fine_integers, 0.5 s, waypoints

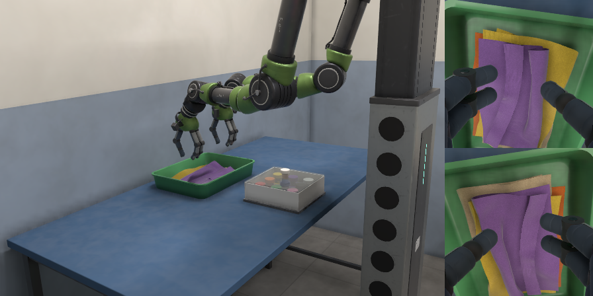R 581 -107 142, 0 -1 -100, -100 3 0, 40, tips 0 -29 146, 12 28 147, -12 28 147. L 582 102 140, 0 0 -100, 100 4 0, 40, tips 0 29 145, 12 -28 147, -12 -28 147. Base. Camera -417 1225 555, 58 -77 -26, -80 -59 -3
58094,-10746,14246,21792,-22511,32,3954,0,-2881,14556,1151,2769,14690,-1152,2796,14684,58209,10174,14047,-21765,-22636,10,3986,0,2918,14544,1151,-2777,14685,-1152,-2778,14673,0,0,0

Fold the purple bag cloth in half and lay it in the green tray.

58079,-10749,14274,21790,-22509,27,4107,0,-2980,14594,1151,2788,14635,-1152,2816,14667,59978,8813,9154,-21762,-22634,14,3998,0,2984,14535,1152,-2781,14671,-1151,-2773,14680,9,30,1
